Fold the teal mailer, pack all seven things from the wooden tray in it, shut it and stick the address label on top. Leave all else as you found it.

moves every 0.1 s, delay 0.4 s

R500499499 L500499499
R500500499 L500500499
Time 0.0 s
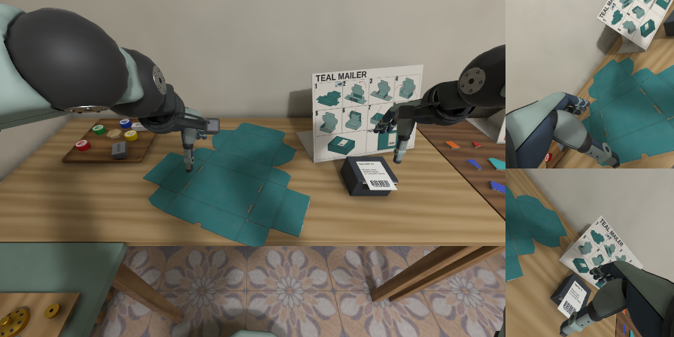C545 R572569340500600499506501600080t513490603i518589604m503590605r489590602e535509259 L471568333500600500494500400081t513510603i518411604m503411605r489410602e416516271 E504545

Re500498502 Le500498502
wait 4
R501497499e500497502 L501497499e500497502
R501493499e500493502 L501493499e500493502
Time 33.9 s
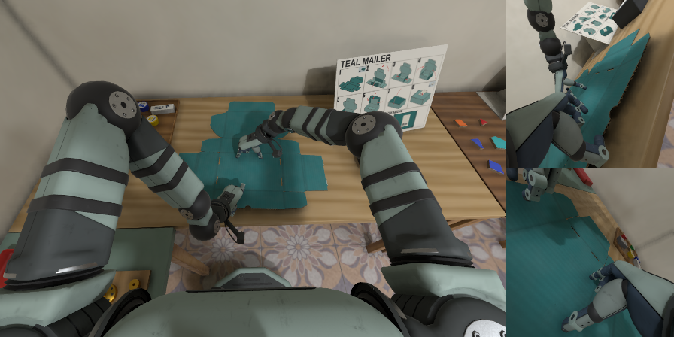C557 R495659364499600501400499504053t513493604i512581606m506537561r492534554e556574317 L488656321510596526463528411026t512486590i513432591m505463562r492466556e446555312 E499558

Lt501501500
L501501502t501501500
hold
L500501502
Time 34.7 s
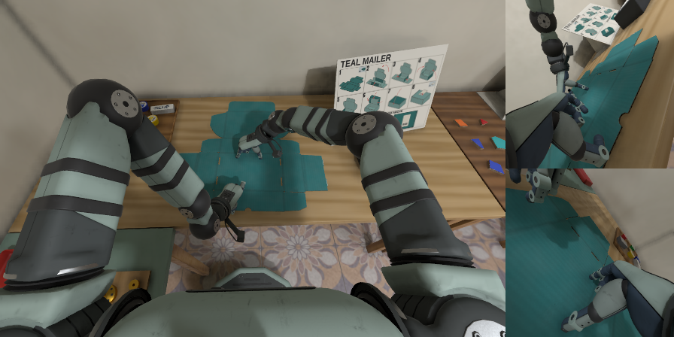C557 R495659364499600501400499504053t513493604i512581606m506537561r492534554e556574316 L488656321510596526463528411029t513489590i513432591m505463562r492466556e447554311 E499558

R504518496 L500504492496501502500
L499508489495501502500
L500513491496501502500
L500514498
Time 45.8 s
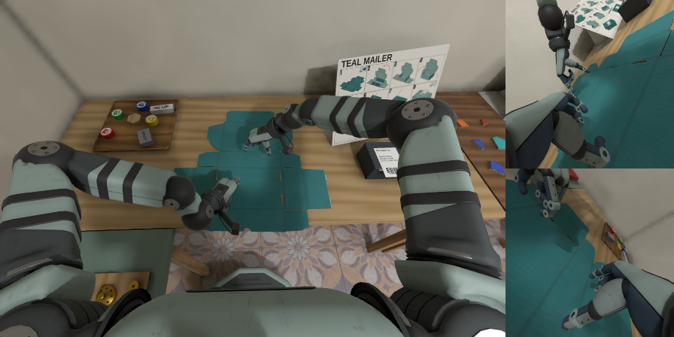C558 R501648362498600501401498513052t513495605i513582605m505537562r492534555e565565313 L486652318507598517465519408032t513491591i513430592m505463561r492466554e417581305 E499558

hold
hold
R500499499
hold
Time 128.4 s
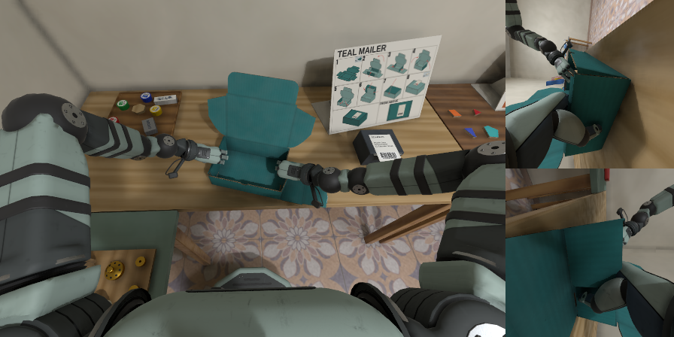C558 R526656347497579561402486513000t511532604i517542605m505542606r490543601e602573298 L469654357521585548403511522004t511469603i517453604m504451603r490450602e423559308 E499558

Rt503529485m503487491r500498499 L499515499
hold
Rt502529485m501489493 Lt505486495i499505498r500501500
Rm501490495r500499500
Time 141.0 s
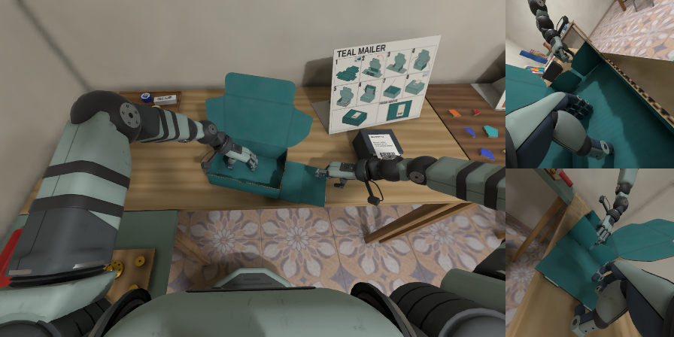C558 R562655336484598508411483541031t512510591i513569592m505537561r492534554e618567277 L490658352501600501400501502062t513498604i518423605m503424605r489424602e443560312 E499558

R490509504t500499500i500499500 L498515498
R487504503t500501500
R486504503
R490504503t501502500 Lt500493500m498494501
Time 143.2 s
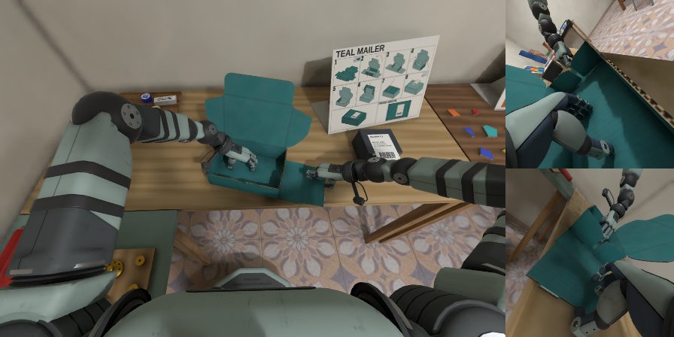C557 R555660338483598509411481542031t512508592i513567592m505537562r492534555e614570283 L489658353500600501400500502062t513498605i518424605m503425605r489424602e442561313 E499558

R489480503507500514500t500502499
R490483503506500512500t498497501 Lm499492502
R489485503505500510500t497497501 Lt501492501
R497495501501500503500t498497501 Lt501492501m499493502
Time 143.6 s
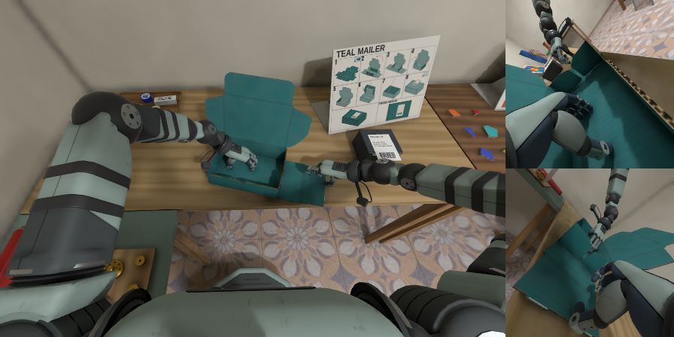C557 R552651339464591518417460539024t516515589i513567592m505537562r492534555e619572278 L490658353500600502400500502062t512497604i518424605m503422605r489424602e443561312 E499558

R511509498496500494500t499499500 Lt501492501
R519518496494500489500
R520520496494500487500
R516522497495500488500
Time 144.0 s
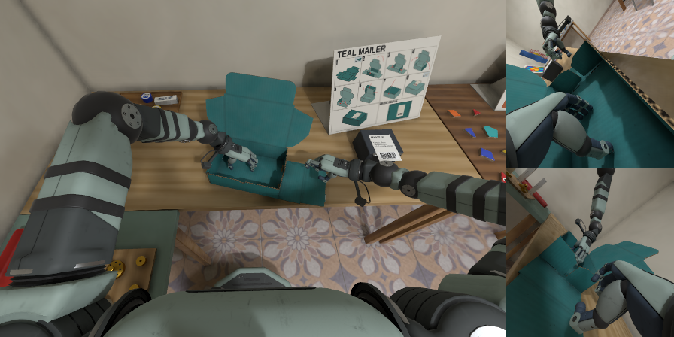C557 R549646340455587522422450537028t513512590i513567592m505537562r492534555e619574276 L490658353501600502400501502062t513498604i518424605m503423605r489424602e443561313 E499558

R511524498495500491500e497502507
R506519499497500495500
R502508501499500498500
R500501501
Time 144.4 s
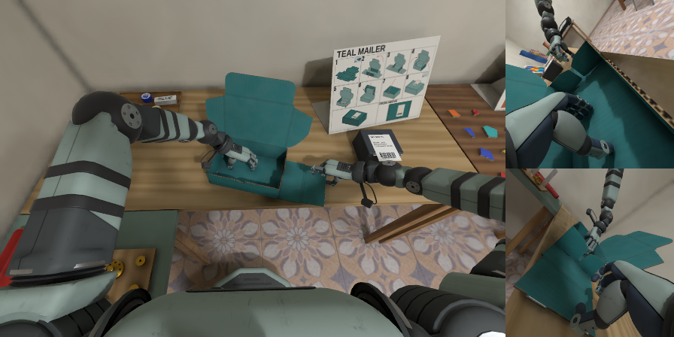C557 R558656338472595514414469541028t513511590i513567592m505537562r492534555e619571277 L490658353501600502400501502062t513498605i518424605m503423605r489424602e443561313 E499558

hold
hold
R499501501501501502500
R498502501502501504500
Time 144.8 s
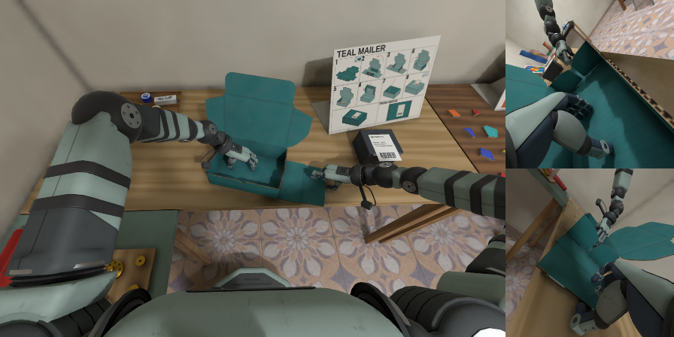C557 R559659337475596512413472541028t513511590i513567592m505537562r492534555e618572279 L490658353501600502400501502062t513498605i518424605m503424605r489424602e443560312 E499558

R493502502502500504500
R487501504502500503500 Lt501491500
R488499504501500503500
R492495502502500504500
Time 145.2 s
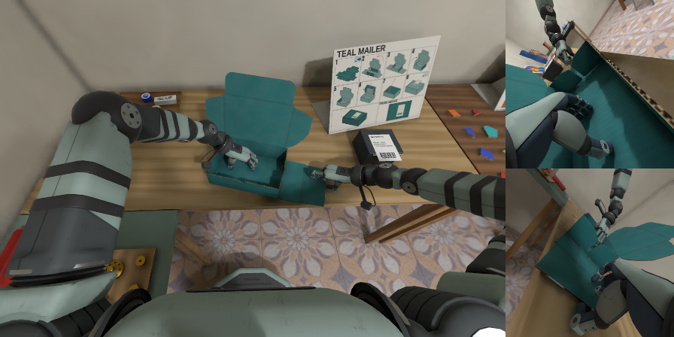C557 R558660338472595514415468541028t513511590i513567592m505537562r492534555e618573278 L490658353501600502400500502062t513498605i518424605m503424605r489424602e443560312 E499558

R494491502503500506500 Lm498491501
R494488502504499508500
R492486501504499510500 Lm498490501
R491484502505500511500
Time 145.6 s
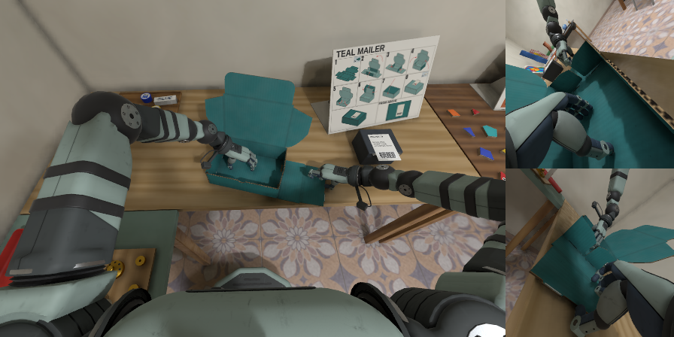C557 R555659338468594516416465541030t512509591i513567592m505537562r492534555e617575279 L489658353501600502400501502063t513499604i518424605m503424605r489424602e442561313 E499558

R489484503505500511500 Lt501489500
R486484503505499511500t501503500
R486488503504499508500t502505499
Lt502489501m499490502
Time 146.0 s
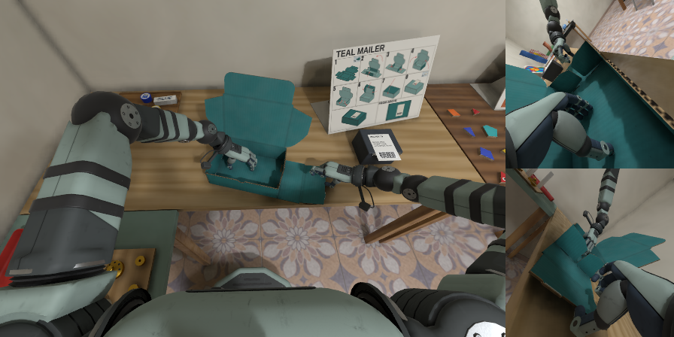C557 R554652339455587522422450538031t512508591i513567592m505537562r492534555e619576276 L489658353500600502400500502063t512499604i518424605m503424605r489424602e442561313 E499558

hold
R493503502500500502500t502503500 Lt502489501
Lm499491501
Rt500501500
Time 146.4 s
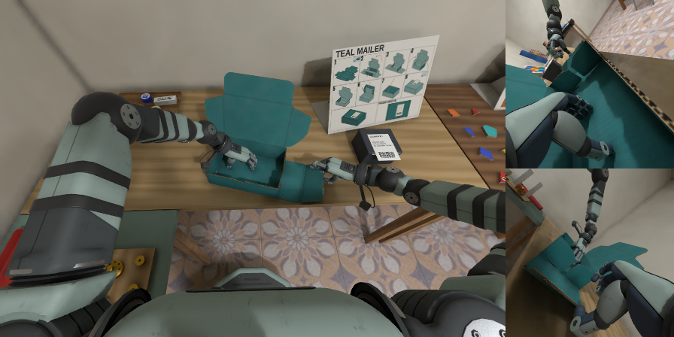C557 R551647339448582525426442535027t513512590i513567592m505537562r492534555e620577274 L489658353501600502400501502062t512498604i518423605m503423605r489424602e442561313 E499558

R499499501500500500500
R490491503499500498500t499501500 Lt501491501m498492501
R481481505498500497500
R477475507498500496500 Lt501491500m498492501
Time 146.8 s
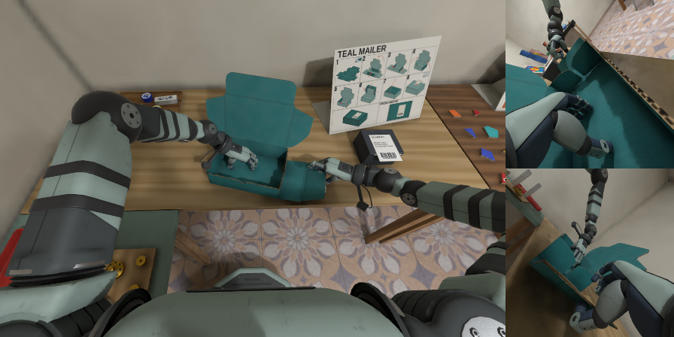C557 R551648339447581526427441535026t514513590i513567592m505537562r492534555e620578275 L490658353500600502400500502062t513497605i518423605m504422605r489424602e443560312 E499558

R475474507498500496500t499500500 Lt501491500
R471476508497500493500
R469480509495500490500e489483518
R466484510495500489500t499499500
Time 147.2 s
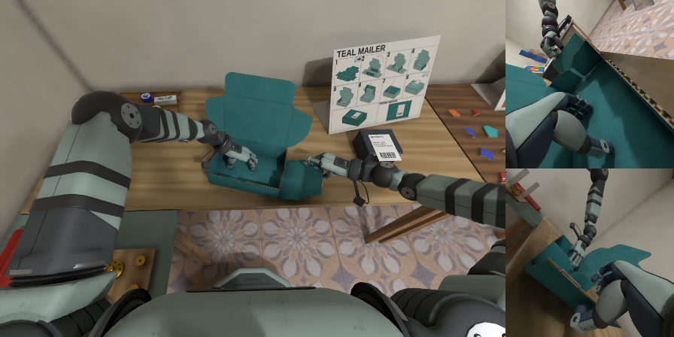C557 R543639341451584524425446537027t513513590i513567592m505537562r492534555e619573276 L490658353500600502400500502062t513498605i518423605m503423605r489424602e443560313 E499558

R465489510495500490500
R464495511495500491500
R463501511496500492500t501500500r500499500
R465509511497501494500t502501499
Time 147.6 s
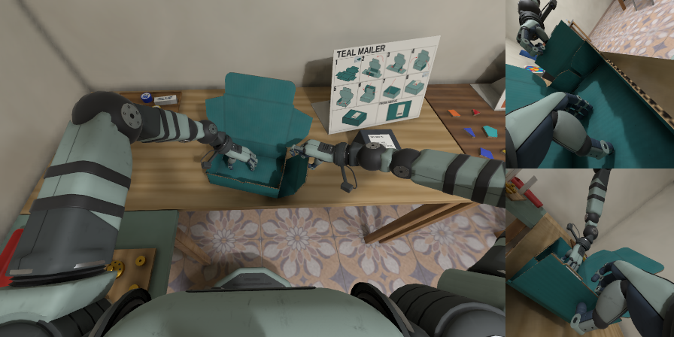C557 R530631345464591518418459540028t512511591i513567592m505537562r492534556e615566284 L490658353500600502400500502062t512498604i518423605m503423605r489424602e443561313 E499558

R469515510497501496500 Lm499492501
R480516507t503503499r500498499
R495508503t502503499r500498498
R519492496502500506500t501502499r500500499
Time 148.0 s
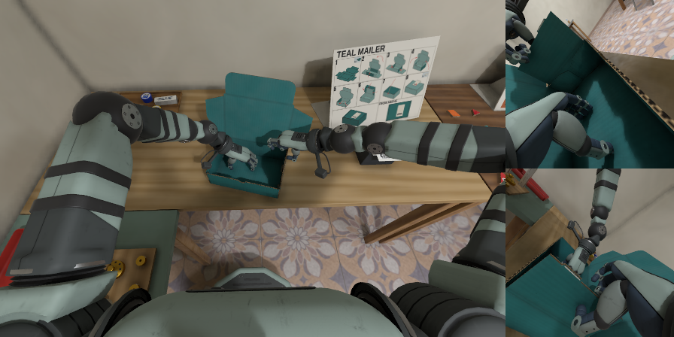C557 R517630348474596514414470541032t511507591i513567592m505537562r491536558e602559297 L490658353500600502400500502062t512497604i518423605m503423605r489424602e443561313 E499558

R538483490505500510500e540508465 Lm498493502
R547483488505500511500m500500501e544512456 Lt501492501
R548486488505500511500t500499500
R547491489505500510500 Lm499493502
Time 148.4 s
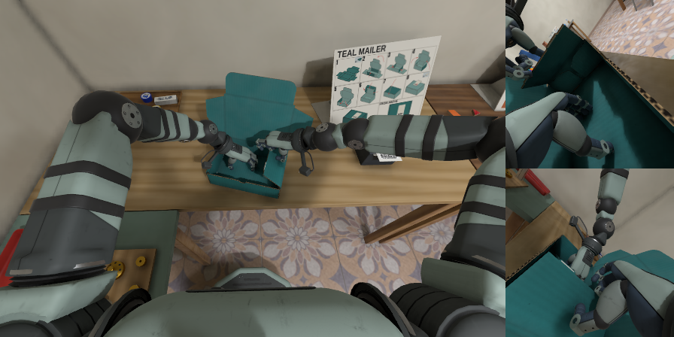C558 R515632348473595513414470541028t514512590i513567592m505537562r491533555e601560297 L490658352500600502400500502062t513497604i518423605m504422605r489424602e444560312 E499558

R548495488504500509500
R545501486502501507500
R542508484501503503500 Lt501492500
R536518480498505497500
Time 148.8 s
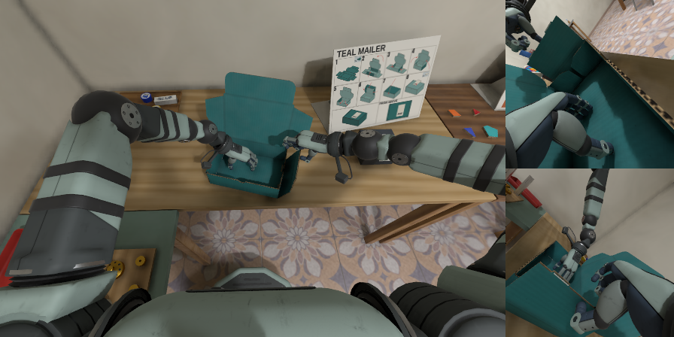C557 R535625343458588521420453538027t514512590i513567592m505537563r491534555e618565278 L490658353500600502400500502062t513498605i518423605m503424605r489424602e443560312 E499558

R531526477495506492500
R529529475494507490500
R527528477494507491500
R517518486496504494500
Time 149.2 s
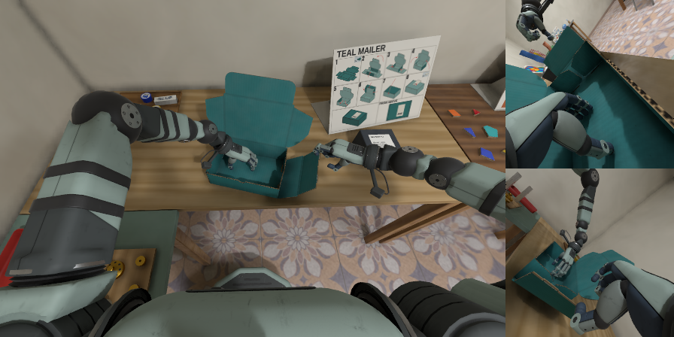C557 R554628336455586524424449541028t514512590i513567592m505537563r491534555e625571259 L490658353501600502400501502062t513498605i518423605m503424605r489424602e443560313 E499558

hold
Lm499492501
hold
hold
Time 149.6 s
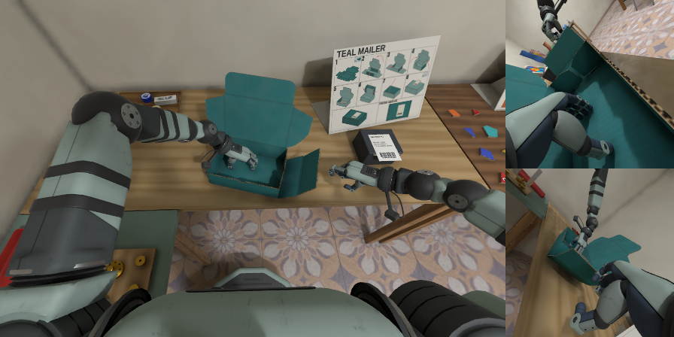C557 R565639326469593521423462551028t514512590i513567592m505537563r491534555e627577247 L490658353501600502400501502062t513498604i518423605m503424605r489424602e443561313 E499558

hold
hold
R500500501
Lt501491501
hold
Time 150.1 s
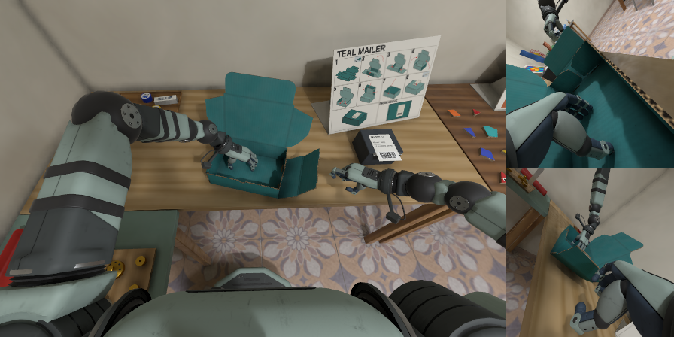C557 R565639327469593521423462551028t514512590i513567592m505537563r491534555e627577247 L490658353500600502400500502062t513498604i518423605m503423605r489424602e443560313 E499558

hold
Rt500499501i500501501
Rt500496507i500506508m500501508r500499504
Rt501489512i501514512m499510528r500501522
Rt499483511i502519509m498535539r498523543
Rt499483506i504517503m499546532r497546541 Lt501492500
Rt501490502i504506501m500536514r498548523
Rt500495500m500517502r500530504
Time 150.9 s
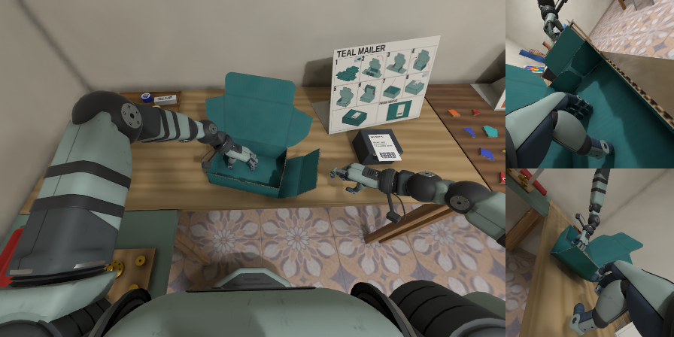C557 R565639327469593521423462551037t514507598i513575600m505538575r492532563e627577247 L490658353500600502400500502062t513498605i518423605m503423605r489424602e443560313 E499558

Rm500511499r501512499
Rr501509498
R492503503500501501500t499501501i500498501m500503500r500505499
R478508506502501503500 Lm498493502
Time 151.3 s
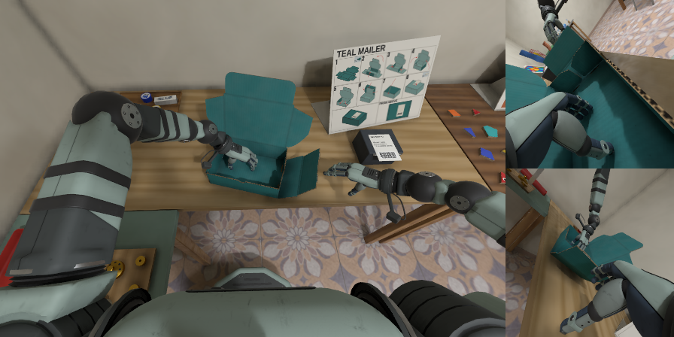C557 R565639327469593521423462551080t514490603i517590604m504583606r489582603e627577247 L490658353500600502400500502062t513498604i518423605m503423605r489424602e443560313 E499558

R469510508503500505500t500503501i500497501m500497500r500498500
R466507509504500506500t500505502m500499500r500498500
R467502510506500508500t500513503i500494502m500497500r500497500
R467498511508499511500t500523503i500488503m500494501e490503531 Lt501491501
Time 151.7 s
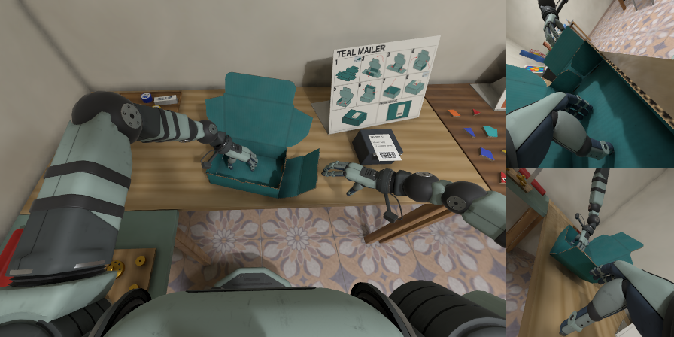C557 R559641328466591523424459551080t513490603i517588605m504588606r489588602e627575251 L490658353501600502400500502062t512498604i518423605m503423605r489424602e443561313 E499558

R467496512508497512500t500521502i500488502m500493500r500498500e489507532
R467496513507494511500t501521500i500489501m500493500
R467498514505491508500t500511499r500498500 Lm499492501
R467502513503490506500t500506498i500497499m500497500
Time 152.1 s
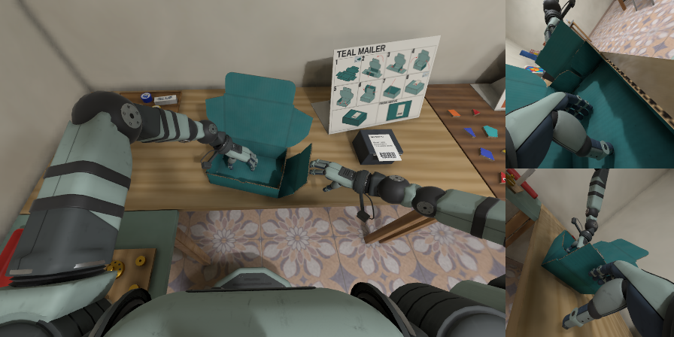C557 R546641332456585530429447547066t513504607i517580607m504584606r490585602e624573266 L490658353501600502400501502062t512498604i518423605m503424605r489424602e443560312 E499558

R472504512502491503500t499492498i501498498m500488500r500485501
R481505509500492500500t499487498i501503497m500492499r500487500
R487505506499493498500i501505497
R490506505499494496500t500490499i501510498m500503499r500501499
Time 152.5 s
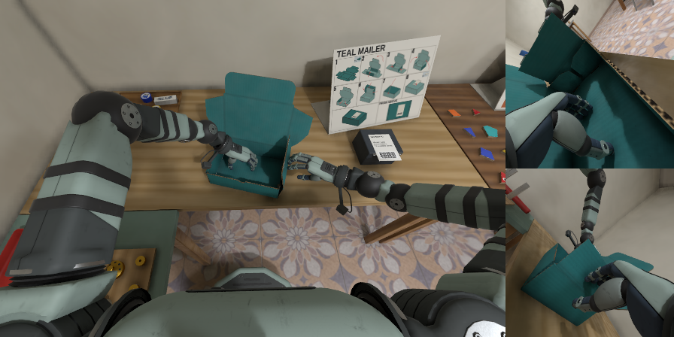C557 R531640337441575529433434534037t513523606i517568608m504577606r490583602e616577282 L490658353500600502400500502062t513498605i518423605m503424605r489424602e443560312 E499558

R492506505498494495500i501509499m500504500 Lm499491502
R493506504498495494500i500504501m500505501
R494506504498496492500t500505500i499494502m500496501r500495500
R496505504498498490500t501510500i499491501m500497500
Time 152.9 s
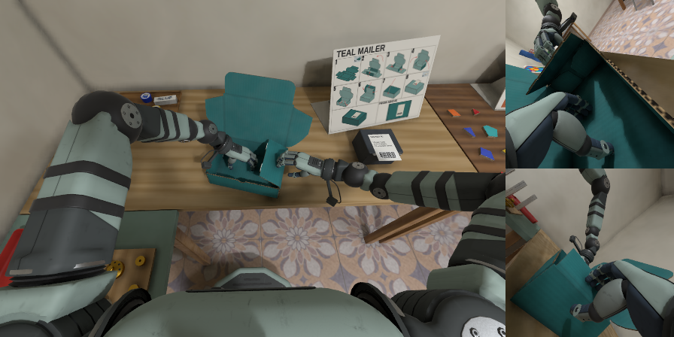C557 R525641340439576523429435526047t512510604i518570604m504568604r490571602e610577289 L490658353500600502400500502062t513498605i518423605m503424605r489424602e443560313 E499558

R496504503499499488500t501519498i499487500m500495500r500493500
R496504503499499487500t500509499i500494500m500498500
R496504504500499486500t500504500i500495500m500497500r500496500
R496505504501500485500r500496500
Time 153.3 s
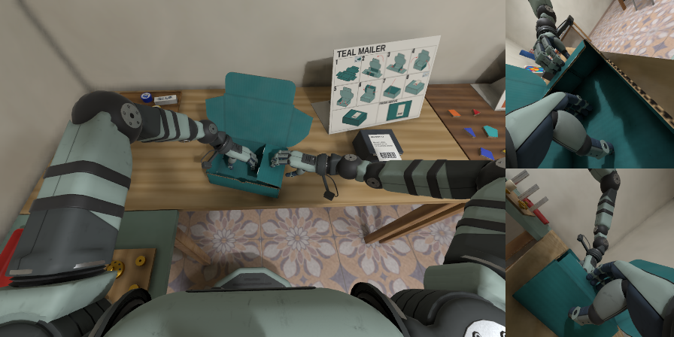C557 R522643341448584517419445523043t513513604i518568605m504570605r490568602e607574293 L490658353500600502400500502062t513498605i518423605m503423605r489424602e443560312 E499558

R496506504503501484500e491486507 Lt501492500
R497507504504502485500t499505500e490487507
R499507503505502486500t499507499i500497500m500498500r500498500e488488508 Lm499492501
R499507503505502486500
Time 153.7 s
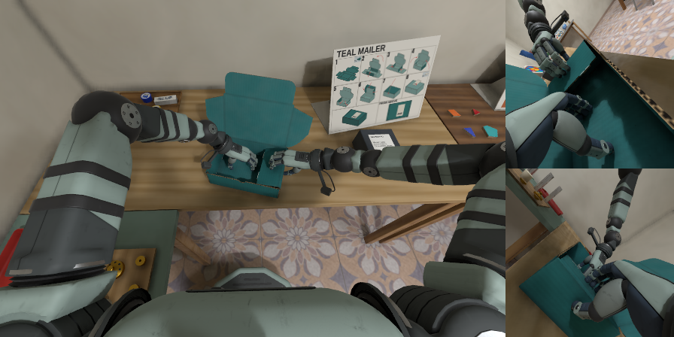C557 R521645342467593518409464522037t514516604i518564605m504566605r490563602e603566297 L490658353501600502400500502062t513498605i518423605m503423605r489424602e443561313 E499558

R500508503505502486500
R500509503506502488500
R500509502506503489500 Lt501493501
R501508502506503490500t499506499i500496499m500498500r500498500
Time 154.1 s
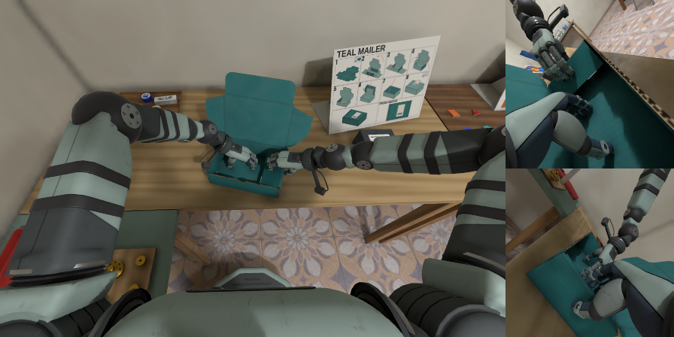C557 R521648343488596525404482522034t514517604i518563605m504565605r490561602e598560300 L490658353501600502400501502062t513498604i518423605m503423605r489424602e443561313 E499558

R502508502506502491500t500507499i500495499m500497500
R503507502506502493500t500508499i500494500r500498500 Lm499493501
R503506501505502494500t500508499i500494500m500498500
R503506501504502495500t500509498i500493499m500497499r500498500
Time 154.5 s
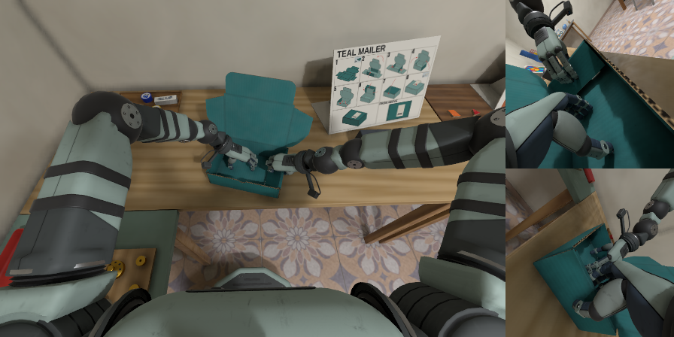C557 R522650343504594534403495525030t513520604i518562605m504563605r490559602e593557303 L490658353500600502400500502062t513497605i518423605m503423605r489424602e443560313 E499558

R503505502504501497500t501510498i499493499m500496500r500497500
R503504502504501499500t501510498i499493499m500496500
R504504502504501499500t501510498i499492499m500497500r500498500
R505505503503501500500t502512497i500490498m500496499r500498500 Lt501494500
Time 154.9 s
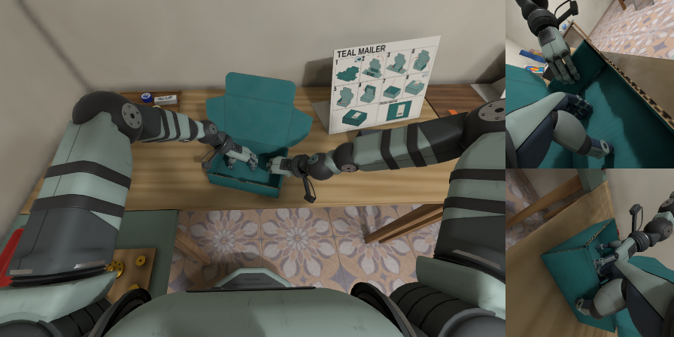C557 R523652344512590541404501527021t513525603i518558605m504560604r490557602e590557305 L490658353500600502400500502062t513498605i518423605m503423605r489424602e443560313 E499558

R505505504503500500500t502513496i500488497r500497500
R506506505503501500500t502514496i500487497m500495499r500497499
R507505505503500502500t502514495i499486496r500497499 Lm499494501
R507504504502498504500t502515495r500497499
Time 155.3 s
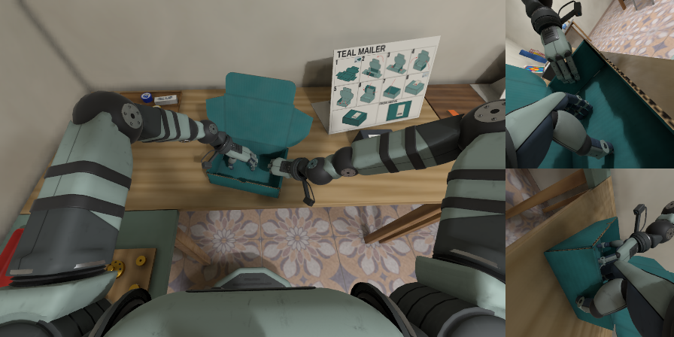C557 R524652344512588546404500527019t513526603i518558605m504558605r490555602e591558305 L490658353500600502400500502062t512497605i518423605m503423605r489424602e444561313 E499558

R506502504502498505500t502516494i499486496 Lt502495501
R505500505502498505500t502516494i499485496m500495498r500497499
R504500504502498504500t502518493i499484495m500493497r500496499
Rt502519493i499482494 Lm500495502
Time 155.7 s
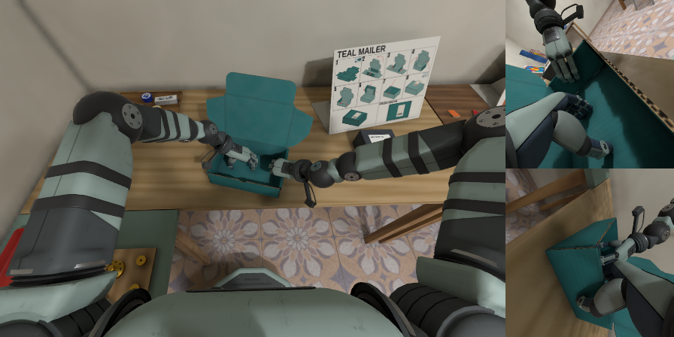C557 R525652344507587549403494524017t513528603i518558605m504557605r489554602e594560304 L490658353500600502400500502062t512497604i518423605m503422605r489424602e444561313 E499558

hold
Rt502520492i499481494m500492497r501495498 Lt501495500
Rt502521491 Lt501496500
R503499503t502522491i498480493
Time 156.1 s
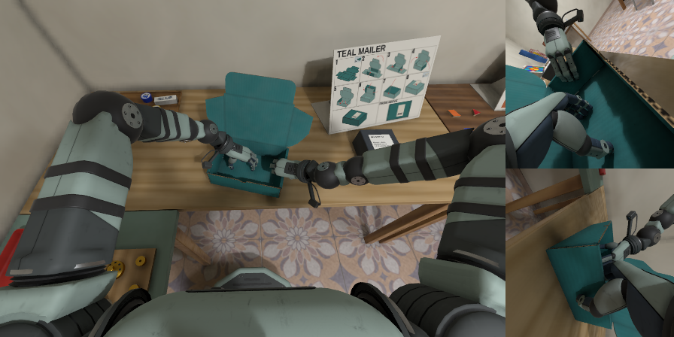C557 R525652344502586551403490522016t513528603i519557605m504557605r489554602e597562301 L490658353500600502400500502062t513497605i518423605m503423605r489424602e444560312 E499558

R503498503t502523490m500492497 Lm500496501
R502498503t502525489i498478492m500491497
hold
hold
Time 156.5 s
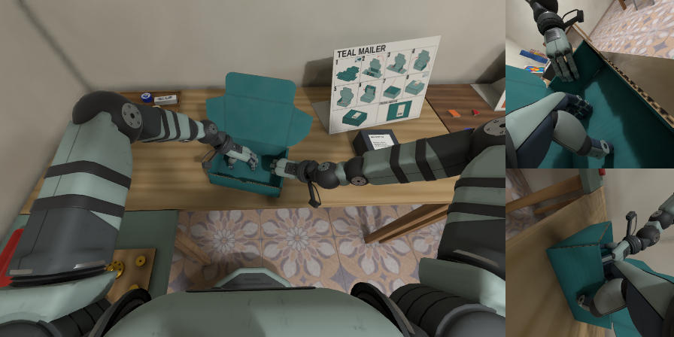C557 R525651344502586551403490522015t514528603i519557605m504556604r490554602e597562301 L490658353501600502400501502062t513497604i518423605m503423605r489424602e443560312 E499558

Lm501496502
Lt500495501
hold
Rt502524489i497483493m500493498r500497499
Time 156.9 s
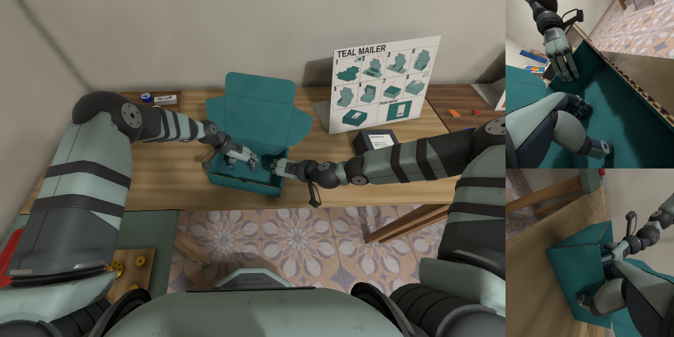C557 R525651344503586551403490522011t514529603i520554605m504554604r490553601e597562301 L490658353500600502400500502062t513498604i518423605m503423605r489424602e443560312 E499558

R499497502
hold
R499500503t501512496i500493498m500497499
R499505503t501500500i501499500m500500499r501500500
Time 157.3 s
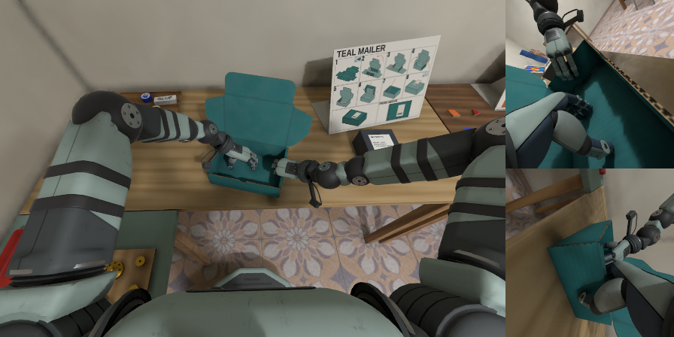C557 R525652344503586551403490522004t514532602i518548604m503550603r490551601e597562301 L490658353501600502400501502062t513498605i518423605m503424605r489424602e443560312 E499558

R499507503t501500500i501501500m500501500r500501500
R500507503t501500500 Lt499494500
Rt501500499i501501500m500502500r500502500 Lm501495501
Rt500500499i501501500r500502500
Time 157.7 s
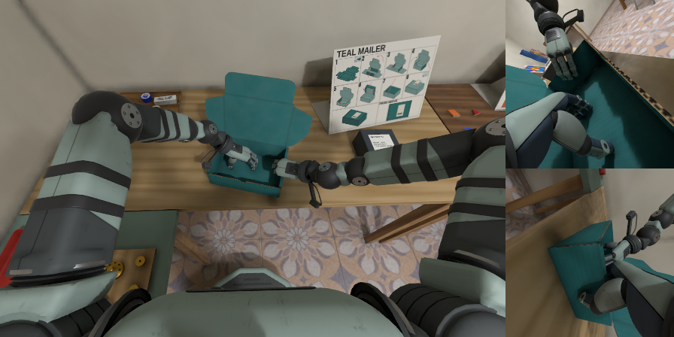C557 R525652344503586551403490522006t514531603i517549604m503550603r490551601e597562302 L490658353501600502400501501062t513498605i518423605m503423605r489424602e443560313 E499558

R499500500t500499499i501502500m500502500
Rt499495502i500500501m500499502r499499501 Lm500496501
Rt499495502i499499501r499498501
Ri499498501m500497501r500497501
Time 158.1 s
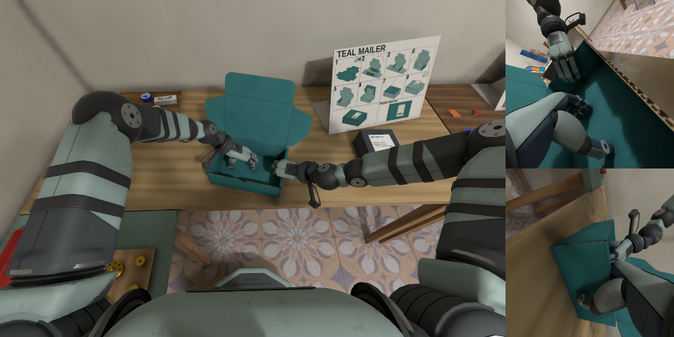C557 R525654344503586551403490522010t514529603i518551604m503552603r490554601e596563302 L490658353501600502400501501062t513498604i518423605m503423605r489424602e443560312 E499558

Ri500496500m500495500r500496500
Ri500496500m500495500r500495500 Lt499494501
Ri500495500m500497500r500495500 Lm501497502
Rt500505499i500498499m500499499r500499500
Rt501512496i499495497m500498498r501498499
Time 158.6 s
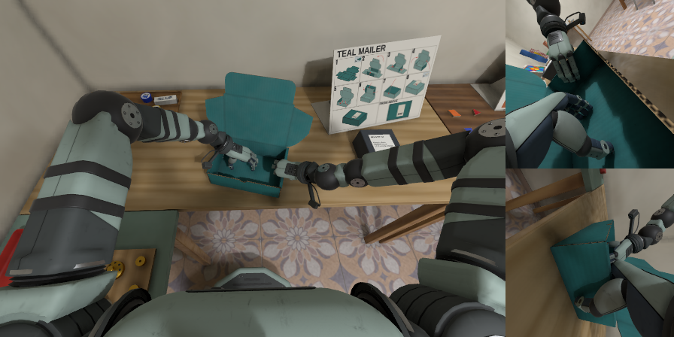C558 R525653344502586551403489522012t513524605i518549605m503549605r489550602e596563302 L490658353500600502400500501062t513497604i518423605m503423605r489424602e443560312 E499558

Rt501519494i499492496m501496498r501496499
Rt501517494i499491496m501495498r500496499
Lt498494500
Ri500490496m500494497r500495498
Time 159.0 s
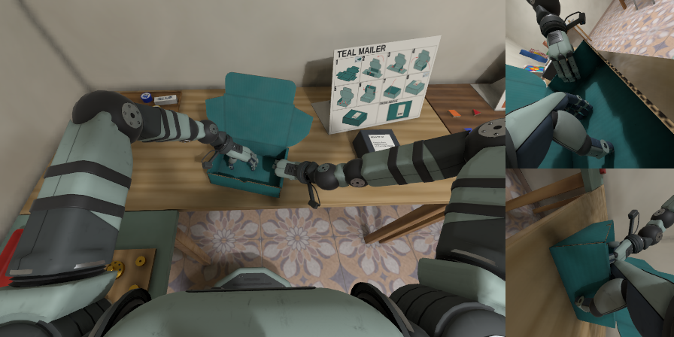C558 R525653344502586551403490522006t513529603i517547605m503548605r490549602e596563302 L490658353500600502400500501062t513498605i518423605m503423605r489424602e443560312 E499558

Rr501495498
Rt502516494
R501499500 Lm501497501
R500496500e504501497
R500495500e504499497
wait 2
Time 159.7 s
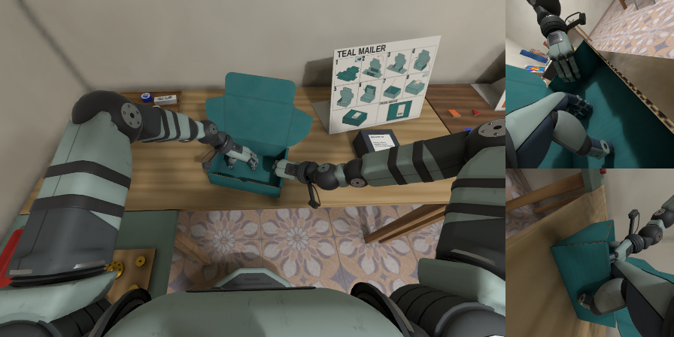C558 R525653344503586551403490522005t513530603i518546605m504548605r489548603e597563301 L490658353501600502400501501062t513498604i518423605m503423605r489424602e443560312 E499558

R502501501 L500505500t497496500i500499500m500497501r500498500
R505506501501499501500 L503493504i500498500m500495501r500497500
R505509500 L504474505499501500500
R504512499 L503455503t501504500m500499500
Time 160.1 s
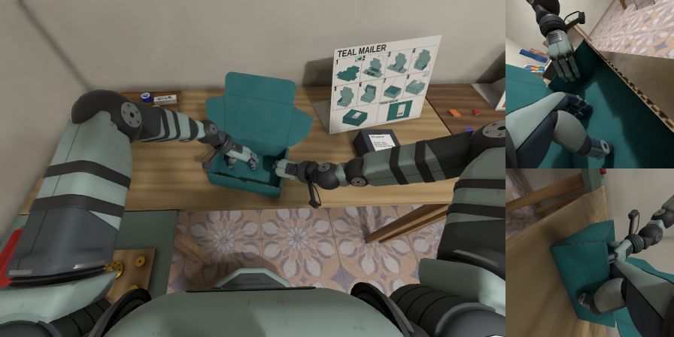C558 R525653344503586551403490522005t514530604i518547605m504548605r490548603e597563301 L490658352500600502400500501062t513497604i518423605m504423605r489424602e443560312 E499558

R504515499499500499500 L501448500t502506500m500502499
R504517499t502517494m500494498r500497499 L496450501501501499500t502498500i500502500m500500499r500501500
R504517499 L480468505505503498500t501493500i500506500m500503500r500504500
L463485510510506496500t501489500i500509500m500506500r500508500
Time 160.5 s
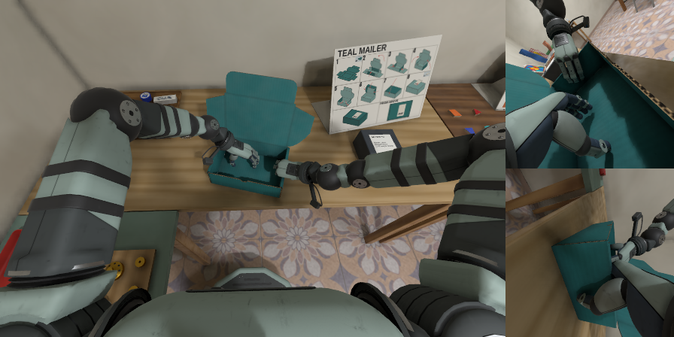C558 R526654344501585552403488521004t512530603i518546604m503547604r490548602e598565300 L492647354500600500400500502062t511495604i518422605m504418606r489421602e444553310 E499558

L454495511513507495500t500496500i500510500m500509500r500510500
R504513500 L456499511513507495500t500496500i500505500m500510500r500506500e468503495
R505510499498500499500 L474513507512506495500t500501500i500501500m499500500r500504500
R505507499497500499500 L491529502512506495500t500494500i500502500m500499500r500504500
